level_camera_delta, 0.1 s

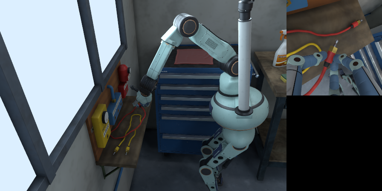R -73 856 1256, -21 85 47, 89 -3 46, 7, tips 0 -25 145, 5 2 147, -4 2 146. Camera 1753, -4 53 85, 100 7 0

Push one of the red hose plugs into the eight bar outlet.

R489493475500482501537t500534480i459478453m539477454
